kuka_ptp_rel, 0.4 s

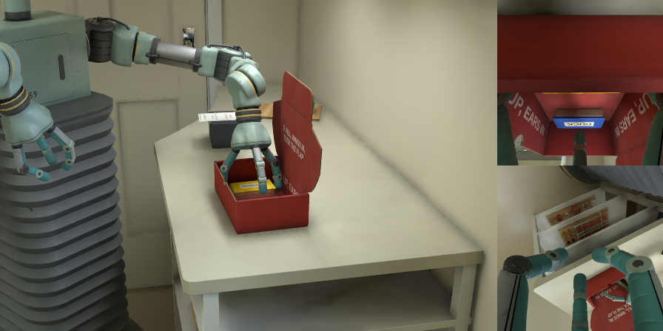R joints 86 59 -68 114 -103 105 112, 428 -217 169, -1 43 -90, -3 90 43, 35, tips 0 -26 146, 22 13 146, -22 12 146. L joints 75 41 -75 93 -132 88 107, 604 190 35, 30 -22 -93, 15 97 -19, 131, tips 0 74 146, 63 -37 146, -63 -37 147. Torso joints 339. Base. Camera 1481 -909 641, -59 72 -37, 78 63 0

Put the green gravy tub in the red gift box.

R: PTP_REL {A1 0.00, A2 0.02, A3 0.01, A4 0.05, A5 0.01, A6 -0.01, A7 0.03}
L: PTP_REL {A1 6.30, A2 0.84, A3 0.50, A4 2.19, A5 2.15, A6 6.28, A7 -0.97}
L: GRIP(131.7)
